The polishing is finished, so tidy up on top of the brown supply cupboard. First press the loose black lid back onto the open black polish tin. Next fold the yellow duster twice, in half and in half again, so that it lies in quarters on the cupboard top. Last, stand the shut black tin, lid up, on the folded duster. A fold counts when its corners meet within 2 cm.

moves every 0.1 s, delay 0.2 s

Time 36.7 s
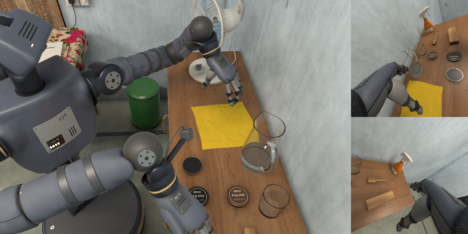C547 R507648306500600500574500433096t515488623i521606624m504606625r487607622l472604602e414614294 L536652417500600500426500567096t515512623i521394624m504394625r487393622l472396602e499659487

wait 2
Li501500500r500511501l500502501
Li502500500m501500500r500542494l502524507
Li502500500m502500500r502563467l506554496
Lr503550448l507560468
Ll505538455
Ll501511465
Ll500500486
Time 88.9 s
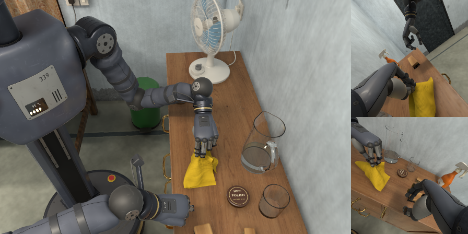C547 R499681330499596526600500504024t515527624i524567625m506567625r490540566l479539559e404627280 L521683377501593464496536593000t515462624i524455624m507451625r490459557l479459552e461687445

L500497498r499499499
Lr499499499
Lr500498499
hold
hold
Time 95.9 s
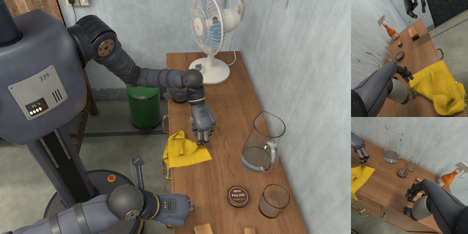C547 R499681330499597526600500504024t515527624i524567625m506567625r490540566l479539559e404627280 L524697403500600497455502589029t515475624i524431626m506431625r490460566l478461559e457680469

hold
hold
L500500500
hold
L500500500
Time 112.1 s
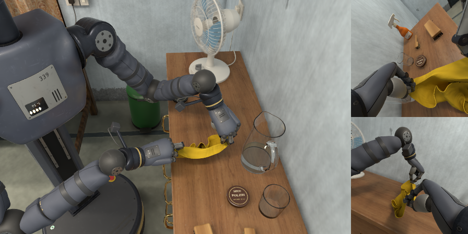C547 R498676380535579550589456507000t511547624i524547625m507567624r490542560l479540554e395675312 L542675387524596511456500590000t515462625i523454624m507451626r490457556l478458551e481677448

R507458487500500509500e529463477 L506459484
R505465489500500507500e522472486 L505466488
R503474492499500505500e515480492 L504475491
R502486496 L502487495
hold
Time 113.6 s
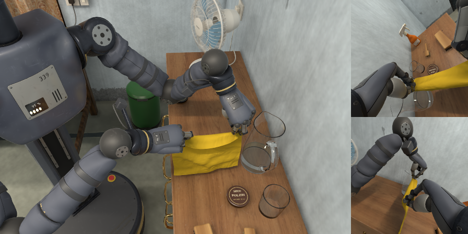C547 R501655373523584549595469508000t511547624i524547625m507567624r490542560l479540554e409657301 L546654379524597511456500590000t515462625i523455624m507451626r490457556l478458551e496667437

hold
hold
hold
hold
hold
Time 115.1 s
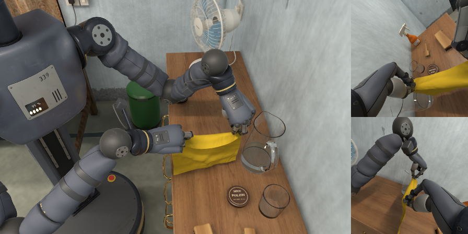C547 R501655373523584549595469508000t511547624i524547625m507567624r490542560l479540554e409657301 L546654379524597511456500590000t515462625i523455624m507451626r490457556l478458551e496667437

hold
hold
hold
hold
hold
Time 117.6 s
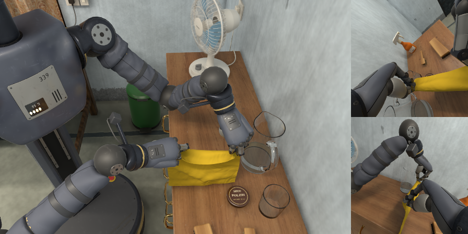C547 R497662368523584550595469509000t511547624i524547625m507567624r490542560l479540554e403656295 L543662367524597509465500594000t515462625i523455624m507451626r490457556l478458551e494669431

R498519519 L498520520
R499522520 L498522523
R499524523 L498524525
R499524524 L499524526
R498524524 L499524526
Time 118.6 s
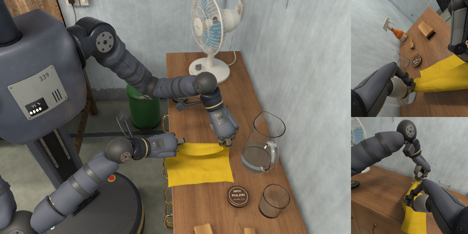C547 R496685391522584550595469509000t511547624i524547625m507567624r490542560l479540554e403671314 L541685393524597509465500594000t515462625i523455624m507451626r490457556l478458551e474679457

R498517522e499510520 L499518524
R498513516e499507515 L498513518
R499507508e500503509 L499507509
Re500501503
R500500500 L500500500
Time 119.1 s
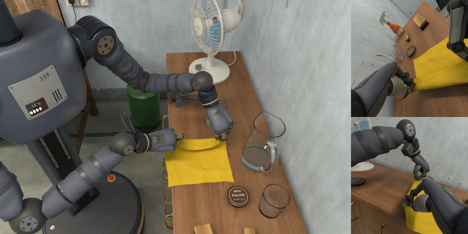C547 R495693402523584550595469509000t511547624i524547625m507567624r490542560l479540554e402676323 L541694405524597509465500594000t515462625i523455624m507451626r490457556l478458551e465679465

hold
hold
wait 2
R500497490 L501498490498498499500
R501495479500501500500 L502498481496496499500
R501497468500503500500 L503500472495494499500
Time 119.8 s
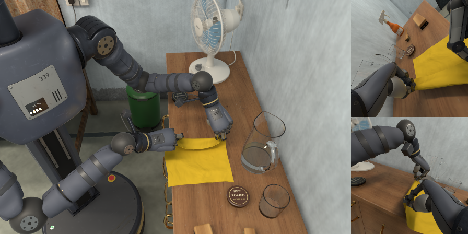C547 R496693401523584550595469509000t511547624i524547625m507567624r490542560l479540554e402676322 L541693403525597509463501593000t515462625i523455624m507451626r490457556l478458551e465680464

R501501462500504499500 L503503467493492499500
R502508460500504498500 L504508467492492500500
R502513463500504497500 L504512470492492502500
R501517467500504497500 L504514473491492503500e493507478
R501519472500504497500 L504516476491493502500
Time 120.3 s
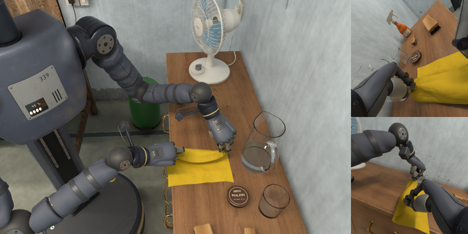C547 R497695381528583548594466503000t511547624i524547625m507567624r490542560l479540554e395674310 L543697386523597500451512586000t515462625i523454624m507451626r490457556l478458551e464685450

R500518478500503498500 L504514482493495501500
R500514484500502498500 L502511488495496501500
R500509491 L501506494497498501500
L500502498
L500500500499500500500
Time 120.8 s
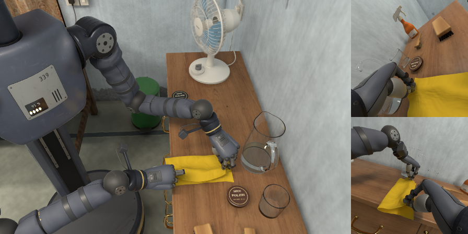C547 R497703370534582547593463498000t511547624i524547625m507567624r490542560l479540554e389674307 L544703377521597491443520580000t515462625i523454624m507451626r490457556l478458551e460687443

hold
hold
hold
R500501499 L500500499500501497500
R500502497 L500501498499502493500
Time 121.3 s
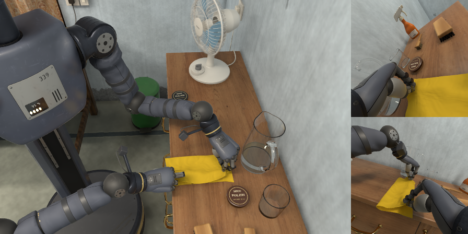C547 R497703370534582547593463498000t511547624i524547625m507567624r490542560l479540554e389674307 L545703377521597489443521579000t515462625i523454624m507451626r490457556l478458551e460687443

R500502496 L499502496497503489500
R501502496 L499502494496504486500
R501503496 L499502493496505485500
R500503497 L500503494497504487500
R500504498 L501507496499504493500e499499509
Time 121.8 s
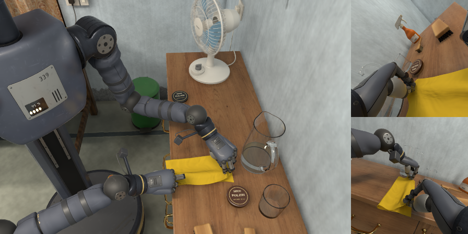C547 R498705368534582547593463498000t511547624i524547625m507567624r490542560l479540554e389674306 L545704374540590483454536581000t515462625i523454624m507451626r490457556l478458551e454688446

R500504498 L501509497502503500500e508498507
R500505499 L501508499505503506500e514497501
R500504499 L501507500506503510500e518496496
R500504500 L501505500507502513500e522495494
R500503500 L500503500509502513500
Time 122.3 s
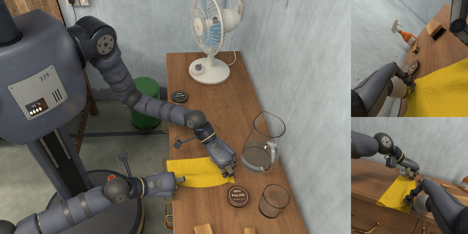C547 R498707367534582546593463498000t511547624i524547625m507567624r490542560l479540554e389674306 L546708373537592485459531586000t515462625i523454624m507451626r490457556l478458551e458687448

R499502500 L500501500508502510500
R499502500 L500500500505501507500
L500500500502500504500
hold
hold
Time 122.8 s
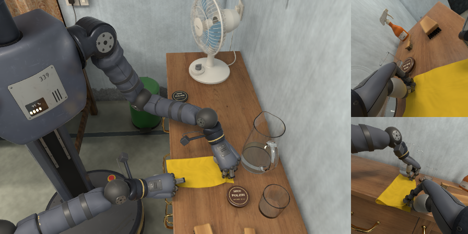C547 R497708367534582547593463498000t511547624i524547625m507567624r490542560l479540554e388674307 L545709373520598495457514589000t515462625i523454624m507451626r490457556l478458551e466685445

R500497501 L499497502499500497500
R500493503 L498493503498500494500
R500491504500499500500 L497489505497499490500
R499490505 L496486508496498486500
R500490506500499500500 L496486509494498485500
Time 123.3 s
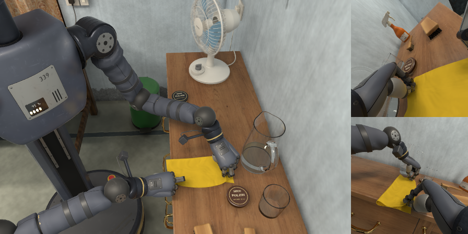C547 R497705369533582547593463499000t511547624i524547625m507567624r490542560l479540554e389674306 L545705375532595492458522588000t515462625i523454624m507451626r490457556l478458551e463686447

R500490507 L496487510493498485500
R500491508500499500500 L497488511493498485500e471504509
R500492508500499500500 L497490511493497487500e470504503
R501493507 L498493509495497490500e477502502
R501494505500499500500 L499495506497498493500e486500503
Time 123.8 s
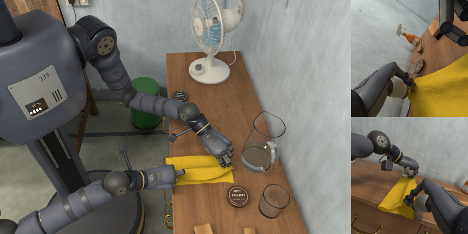C547 R497701372533582547593463500000t511547624i524547625m507567624r490542560l479540554e391674307 L544699380554582483462542583000t515462625i523454624m507451626r490457556l478458551e447688452

R500497503 L500497503498499496500e494500503
L500500501
hold
hold
L500500500
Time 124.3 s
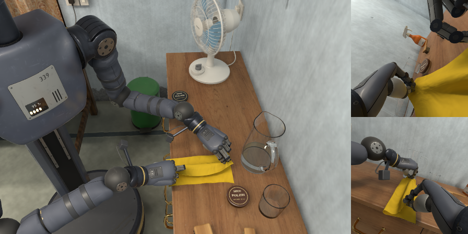C547 R498699374532582548593463501000t511547624i524547625m507567624r490542560l479540554e392673307 L544697382560578482464547581000t515462625i523454624m507451626r490457556l478458551e443688453

hold
R500501499
R500504496 L500504495
R500507492500501500500 L501508489
R500509490 L501510486
R500509491500501500500 L501511486
R500510493 L501512489501501500500
R499511495 L500513492
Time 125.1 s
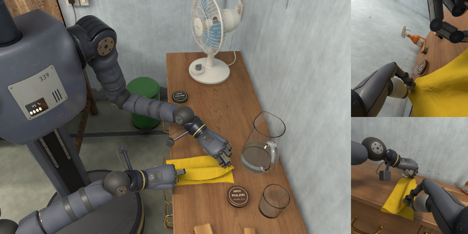C547 R498703370533582547593463500000t511547624i524547625m507567624r490542560l479540554e390673306 L544701377560578482464547581000t515462625i523454624m507451626r490457556l478458551e443689448

R499511496 L500512495501500500500
R500510497 L500511496
R500506498 L500507497
hold
hold
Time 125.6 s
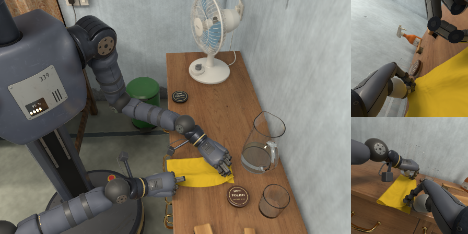C547 R498708368533582547593463500000t511547624i524547625m507567624r490542560l479540554e390673306 L544707373560578483464545582000t515462625i523454624m507451626r490457556l478458551e443690446

hold
Rt504501500i499500500m500501501 L500499500t501489496i499502499m499505497
R500499500t504487502i501513503m500507501r500500502l500500502 L500498500t501497498i501494501m500496499r500502503l501501503
R499499500t504470502i503528503m500514501l501498503 L500497500t500508499i502484502m500485500r500502507l501503505
R497499500t504466501i500531501m500515501l501498503 L500496500t500513500i501480501m500482500r500502508l501502507
R495500499t501474499i500524498m500510500r499500502l500499503 L500497500t500514500i500484500m500485500
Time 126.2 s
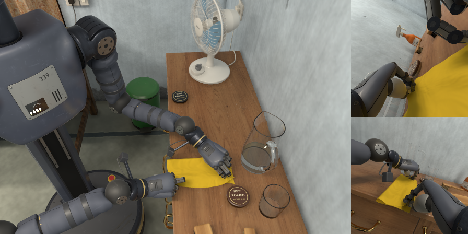C547 R498708368533582547593463500006t512541625i525553627m507571625r490542561l479540555e389673306 L544707373560578483464545582000t515461624i523451625m506448625r490458558l478459552e443690446

R495499499i498514497 L499496500500500501500t500507501m500493500r500501503l500500504
R495498500t500495499r500500502 L499490502501501503500m500498500r500500502l500500502e506499502
R495496500500500501500r500500502l500500501 L499483505502501506500e510498503
R495489500500500506500e503495495 L497477513503500510500r500500501e512498503
R497481502500499512500r500499501e515486489 L495475522505498513500e515498504
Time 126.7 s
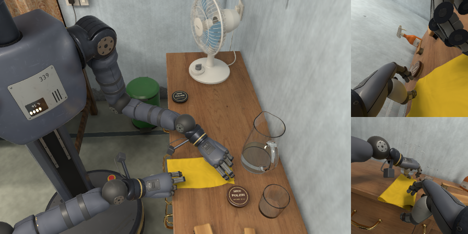C547 R495708368533582547593463500059t515510625i524584625m507584625r490541564l479539559e387674305 L544703374557580483463544582028t515475625i524432625m506431625r490460566l478461560e446689446

R499477507500497522500r500499501e534475487 L495475530506496515500
R500477512499497529500 L495478536507495516500
R500481513499497526500 L494480538507494516500
R500488510499497519500 L494481536506494515500
R499494505500498510500 L495485527505495512500
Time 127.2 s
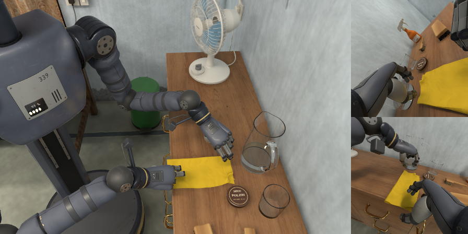C547 R493697371501588547600497503060t515510624i524584625m507584625r490540566l478539559e404662301 L540691389535593494450524583028t515475625i524432625m506431625r490460566l479461560e455687450

R499498501500500503500 L497490517503497508500
L498495508502499504500
hold
hold
hold
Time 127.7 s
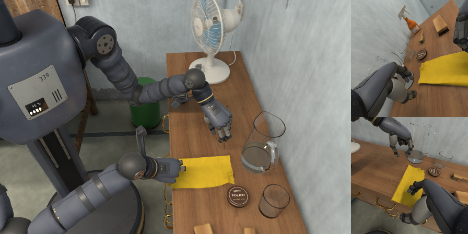C547 R492695373489588547599511505060t515510624i524584625m507584625r490540566l478539559e408659302 L538685400520598502442510581028t515475625i524432625m506431625r490460566l479461560e461685452

R500504508 L503506493502503502500
R501508516500499500500 L507512484503506504500
R502514525 L512518476505509506500
R502518529500499500500 L514523470507512507500
R501519521 L515526467508513507500
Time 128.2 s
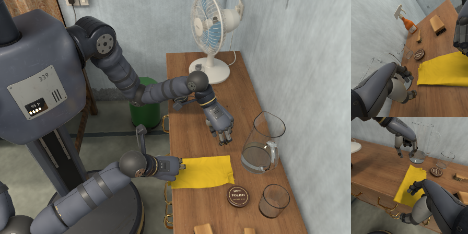C547 R492698378488588546599511505060t515510624i524584625m507584625r490540566l478539559e410661306 L540689396516599505446505584028t515475625i524432625m506431625r490460566l479461560e467684449

R500517510 L513526468507512507500
R498514504 L509523476504508505500
R498509503 L505520485501504502500
R498505505 L503515490
R497501507 L502511493
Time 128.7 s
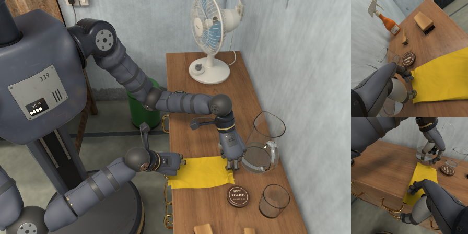C547 R492707386488588546599511506060t515510624i524584625m507584625r490540566l478539559e411664311 L546703381506599514464489593028t515475625i524432625m506431625r490460566l479461560e478680440

R497500507 L502509494
R497500506 L502507494
R498500504 L501498497
L499488501
L496481508
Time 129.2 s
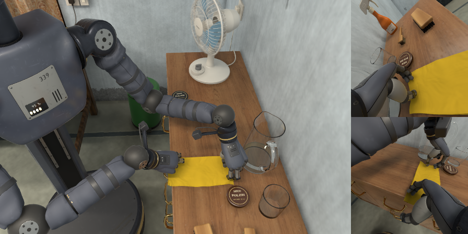C547 R491708389488588546599510506060t515510624i524584625m507584625r490540566l478539559e411665313 L548708377506599514465489593028t515475625i524432625m506431625r490460566l479461560e478681438

L493478515
L490478522
L489480525
L491485521
L494490514
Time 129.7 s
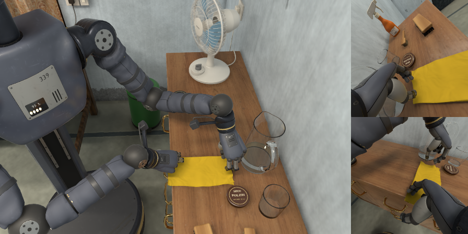C547 R491708389488588546599511506060t515510624i524584625m507584625r490540566l478539559e411665313 L544697386507599513465490593028t515475625i524432625m506431625r490460566l479461560e477680444

L497495507
hold
hold
R500501500 L498495508499498499500t500504499i500496500m500497500
R499502500 L494490519497495498500t500512499i500488500m500488500
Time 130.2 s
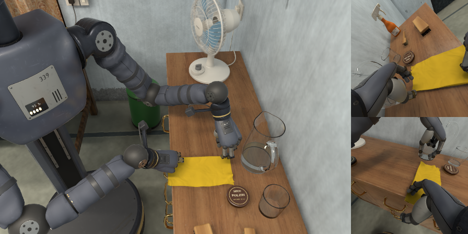C547 R491708389488588546599511506060t515510624i524584625m507584625r490540566l478539559e411665313 L542694390506599514465490593028t515475625i524432625m506431625r490460566l479461560e477680447

R496501500 L490485531494492498500t500516499i500484500m500485500
R493500500 L486482539493490498500t500512500
R492500500 L484483543495490499500
R494499499m499500500 L483485545497490500500i500499500
R497493497499500500500 L483488544498490501500
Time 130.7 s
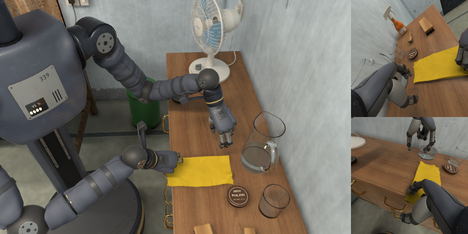C547 R489708389488588546599510506060t515510624i524584625m507584625r490540566l478539559e409666312 L537687404509599506453499588058t515490624i524416625m506416625r490460566l479461560e466682457

R500486494498501500500e500497496 L484490542499491502500
R503488483 L487492533500494502500
R504494472 L491494522500496501500
R504501469 L496497510
R502506473
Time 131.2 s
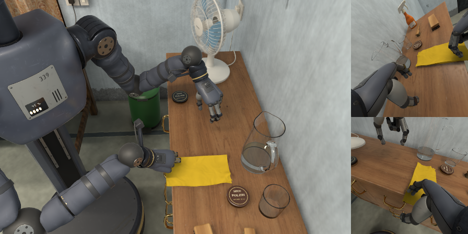C547 R489704384488589545599510505060t515510624i524584625m506584625r490540566l478539559e408663307 L529681426507600503440501580060t515491624i524416625m506416625r490460566l479461560e456683464

R501510484 L500500500
R501511496
R500508501
hold
Rm501500500
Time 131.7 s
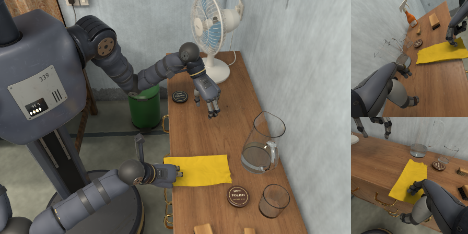C547 R490708375488589545599511505060t515510624i524584625m506584625r490540566l478539559e405663304 L528681427506600504439501579060t515491624i524416625m506416625r490460566l479461560e455682465

R499501500
hold
Rm500501500
R500502500500500495500t500505500i500494500m500495500
R499505500501500485500
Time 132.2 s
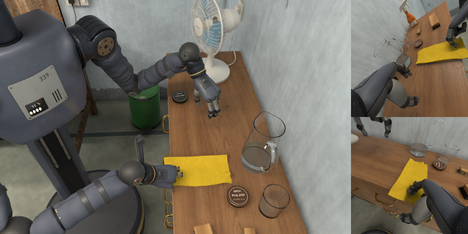C547 R490708375489589545599509505059t515510624i524584625m507584625r490540566l478539559e405663304 L528681427506600504439501579060t515491624i524416625m506416625r490460566l479461560e455682465

R497507500501500479500t500505500i500494500m500495500
R497508499501500477500t500504500i500495500m499495500
R498508500501500476500t500504500i500495500
R499507500501500476500t500504500i500495500m499495500e464526517
R500507500502500477500t500504500i500496500m500495500e464527524
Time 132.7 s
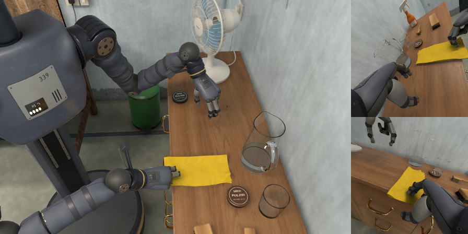C547 R490711375525585547595470505044t515517624i524575625m506577625r490540566l478539559e391672305 L528681427506600504439501579060t515491624i524416625m506416625r490460566l479461560e455682465

R500507500502501477500t500504500i500496500m500496500e468524527
R500507500501501476500t500504500i500496500m500496500e475518525
R501507500501500476500t500504500i500496500m500496500e485512520
R502504499501500482500t500504500i500496500m500496500e493506512
R501501499500501491500t500505500i500496500m500496500e498502505
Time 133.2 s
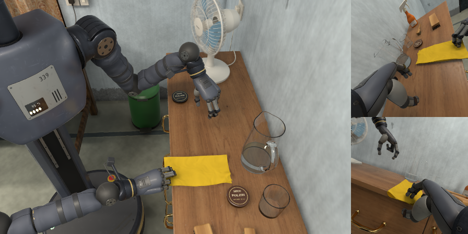C547 R491713375555568549576435504033t515522624i524569625m506571625r490540566l478539559e376683317 L528680427506600504439501579060t515491624i524416625m506416625r490460566l479461560e455682465

R502499499t500505500i500496500m500496500
R502498500t500505500i500496500m500496500
R502498500t500505500i500496500m500496500
R503498500t500505500i500496500m500495500
R503497500t500504500i500496500m500495500
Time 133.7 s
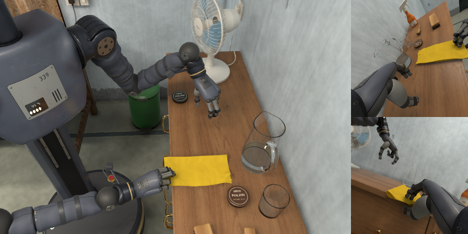C547 R493713375561563548571429504020t515529625i524563625m506565625r490540566l478539559e376684318 L528681427506600504439501579060t515491624i524416625m506416625r490460566l479461560e455682465

R502496500t500505500i500495500m500495500
R502495500t500505500i500495500m500495500
R502495500t500505500i500495500m500495500
R502495500t500505500i500495500m500495500
R502495500t499505500i500495500m500495500
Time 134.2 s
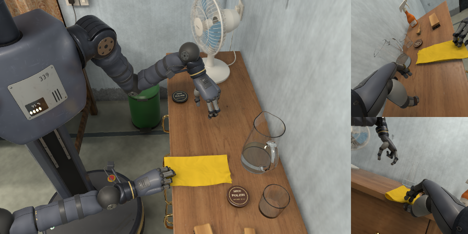C547 R494711375561563548571429504004t516537625i524555625m506557625r490540566l478539559e377683318 L528681427506600504439501579060t515491624i524416625m506416625r490460566l479461560e455682465

R502496500t499505500i500495500m500495500
Rt500507500i499494499m500494500
Ri499494498m500493499
Rt500506498i499496499m500496498
Rt501513496i498493497m499492496
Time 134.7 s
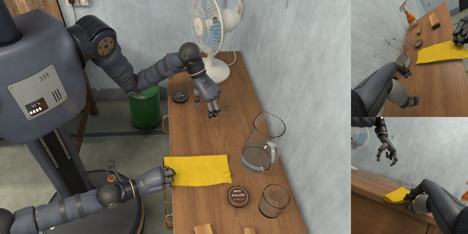C547 R495709375561563548571429504000t515538627i525551626m507553627r490540566l478539559e378683318 L528681427506600504439501579060t515491624i524416625m506416625r490460566l479461560e455682465

Rt501518495i497491497m499491496r500500497l501501498
Rt501521494i497490497m499490496
Rr500500497l501501497
Rm498489495r500500497
Rl500500498
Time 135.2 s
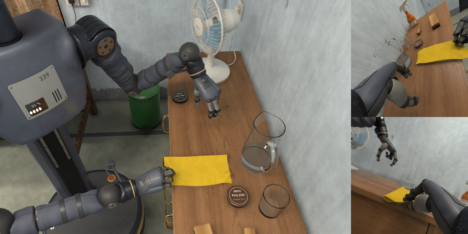C547 R495709375561563548571429504000t514539626i526549625m508553628r490540563l479540557e377683318 L528681427506600504439501579060t515491624i524416625m506416625r490460566l479461560e455682465

Rr500500497l500500498
R499499500t503520494l500500498
R498494500r500501497l500501498
R497488499500500502500l500501498
R495480500501499507500r500501498l500501498
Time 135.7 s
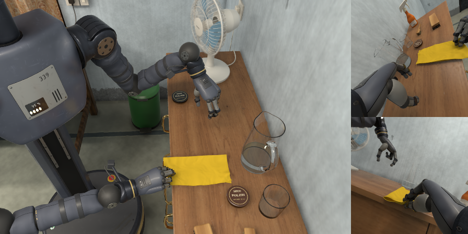C547 R494708375561563548571429503000t513539626i526549625m507553628r490541559l479540554e377683318 L528681427506600504439501579060t515491624i524416625m506416625r490460566l479461560e455682465

R493474500501499511500r500501498l500501498
R494468499500500513500
R495466500500500513500r500501499
R497469500500499510500r499501499
R498478499500499507500
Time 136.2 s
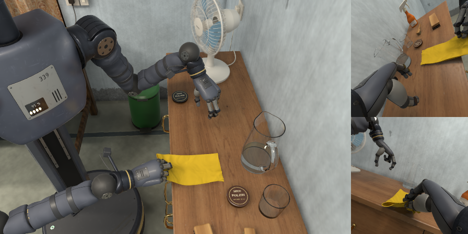C547 R491694375547573549583444503000t513539626i526549625m507553628r490542556l478542551e376683317 L528681427506600504439501579060t515491624i524416625m506416625r490460566l479461560e455682465

R499489499500500504500
hold
R500500501
hold
hold
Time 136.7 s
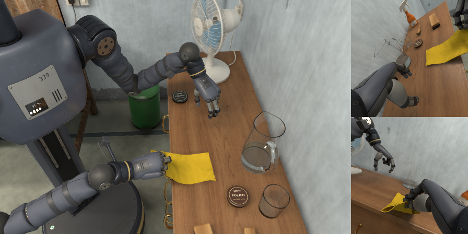C547 R490688375542576549587450504000t513539626i526549625m507553628r489543556l478542551e379682315 L528681427506600504439501579060t515491624i524416625m506416625r490460566l479461560e455682465

hold
hold
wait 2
R509499501500499503500e516492490
R519498502499498507500e531484485
R530498503499498510500e545478487
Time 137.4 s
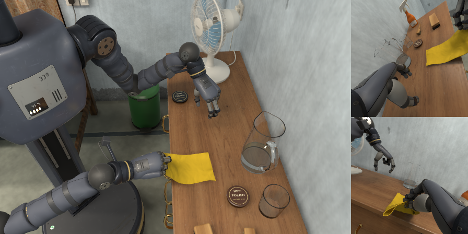C547 R493688375539578549588453505000t513539626i526548625m507553628r489543556l478542551e381681314 L528681427506600504439501579060t515491624i524416625m506416625r490460566l479461560e455682465

R537500504499498513500e554470488
R538504505497498513500e555465493
R537509505495498512500e552463499
R536514505494499512500e549464507
R534516505494499511500e545464512
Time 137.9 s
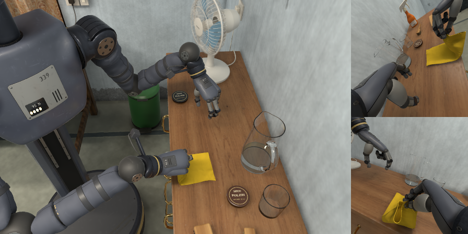C547 R512691378518587546596475510000t513539626i526548625m507554628r489543556l478542551e409664309 L528681427506600504439501579060t515491624i524416625m506416625r490460566l479461560e455682465

R530517505495499508500e539465514
R527518503495500506500e533469517
R521516501496500505500e525478519
R515513501497500503500e516488519
R508507501
